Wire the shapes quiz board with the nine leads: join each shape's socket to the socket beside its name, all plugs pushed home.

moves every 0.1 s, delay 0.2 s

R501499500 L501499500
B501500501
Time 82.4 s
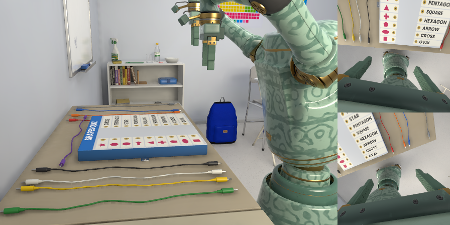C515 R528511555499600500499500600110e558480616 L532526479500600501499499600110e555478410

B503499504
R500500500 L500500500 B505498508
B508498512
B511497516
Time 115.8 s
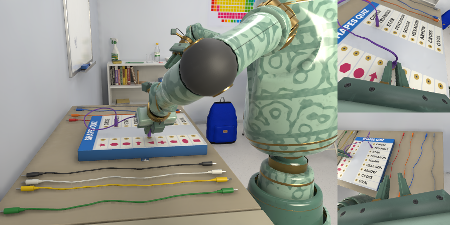C515 R499536575441570461445500584021e599515616 L485577470475566571595500533011e518514366

hold
L501503500
L501499500
L501500500
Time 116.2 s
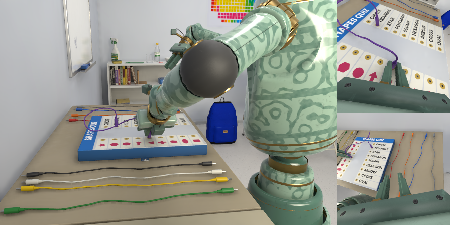C515 R499536575441570461445500584021e599515616 L485578470475566571595500533011e517515366

L500502500
hold
hold
hold
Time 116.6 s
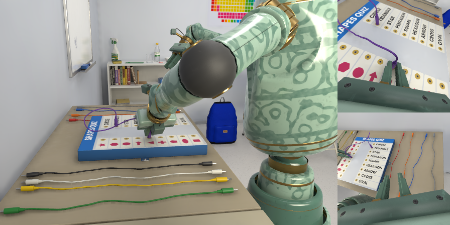C515 R499536575441570461445500584021e599515616 L485578470476567570595500533010e517515366

L500502500500500500511
hold
hold
hold
L502495495
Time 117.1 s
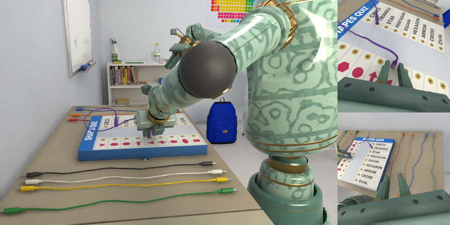C515 R499536575441571461445500584021e599515616 L485579470476567570595500532021e517515366

L504486486
L506476481
L506467481
L505465487
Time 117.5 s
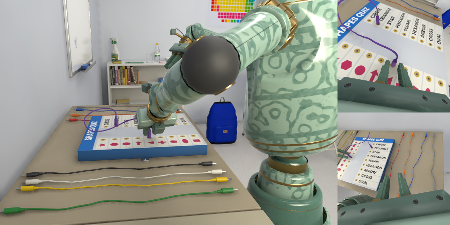C515 R499536575441570461445500584021e599515616 L486574466476567570595500533021e521509362

L503470496
L501481502500501500500
L500492502
hold
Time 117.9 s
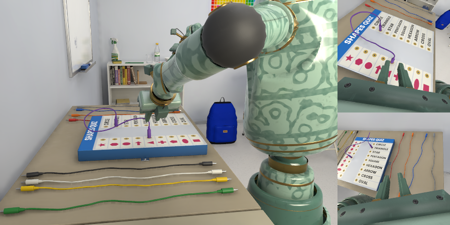C515 R499536575441570461445500584021e599515616 L488561462476567570595500532021e526501359

hold
hold
B499501505
B498505518
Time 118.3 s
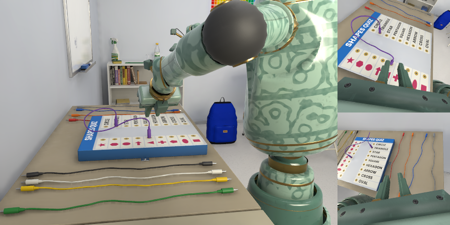C515 R499536575441570461445500584021e599515616 L487560462476567570595500532021e526501359

B495511535
B493515550
B491517559
B491517560
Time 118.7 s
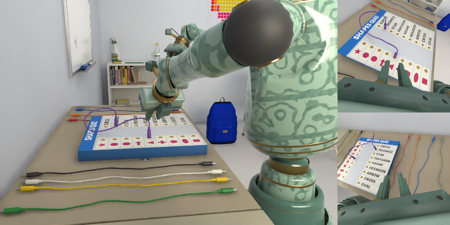C515 R490536560445570455437500578021e585515611 L490560446470567568591500541021e538501347

B492515553
B494511541
B497507524
hold
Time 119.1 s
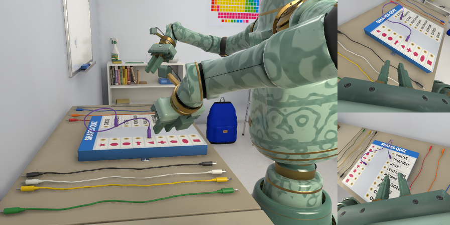C515 R479536532453571447425500567021e565515598 L497560420459567562583500555021e561501331

hold
hold
hold
hold
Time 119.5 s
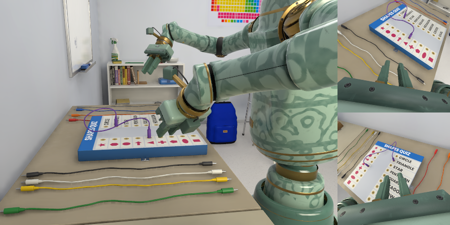C515 R478536530454570446425500566021e563515597 L498560419458567561583500556021e563501329

hold
hold
L486500500496505498508
L471501500492510496500
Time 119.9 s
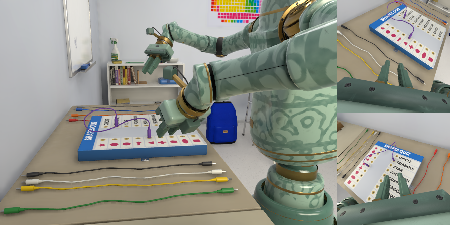C515 R478536530454570446425500566021e563515597 L498560419458567561583500556021e563501329

L463501501488515494500
L462500501485518493500
L464498501484520494500
L467499500483520495500
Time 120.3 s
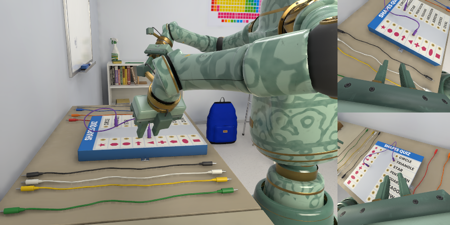C515 R478536530454571446425500566021e563515597 L483560419477580556593500537029e546509336

L469500500482520496500
L469500501482520498500
L470500500482519500500
L472500499481519501500
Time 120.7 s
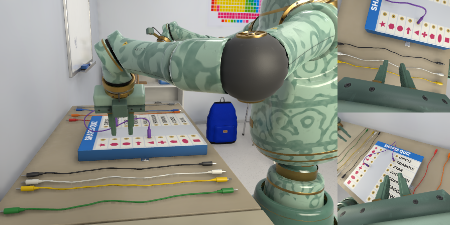C515 R478536530454571446425500566021e563515597 L468560419498593537600500506029e525511351

L472500499481519503500
L472500500482519504500
L472501500482520506500
L472503499483520507500e484494532
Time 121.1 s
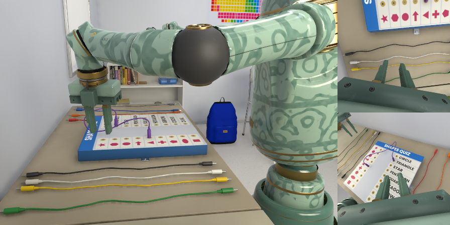C515 R478536530454571446425500566021e563515597 L456559419503599511597499476029e511508368

L472505499484519508500
L472506499484520510500
L473507499484520511500
L472509499485520512500
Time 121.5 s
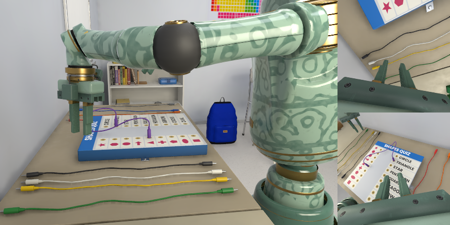C515 R478536530454571446425500566021e563515597 L443561419492599487585500447029e505507381

L472512500487519514500
L472514500488519515500
L471515500489520515500
L470517500490521516500
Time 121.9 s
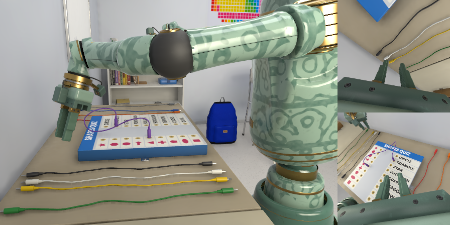C515 R478536530454571446425500566021e563515597 L431566419468591472565500424029e504511388

L468519500492521517500
L468523499493519516500
L475525500495515513500
L486525500498510509500
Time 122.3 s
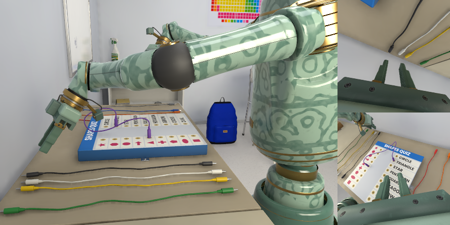C515 R478536530454571446425500566021e563515597 L417574419441576474540499408029e505517389

L494516500500505505500
L499506500
hold
hold
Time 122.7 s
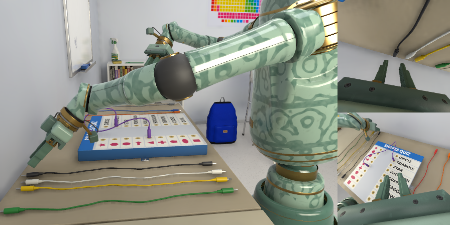C515 R478536530454570446425500566021e563515597 L413581419433571478532500405029e506521390

hold
hold
L499510499500502500500
L498520499499504500500
L499521500
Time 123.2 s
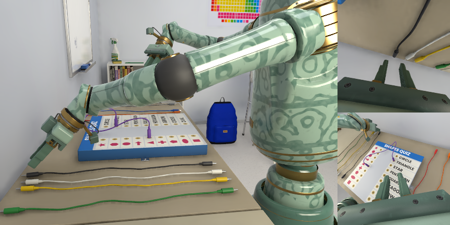C515 R478536530454570446425500566021e563515597 L413581419433571478531500405029e506522391

L500515501
L501508500
hold
hold
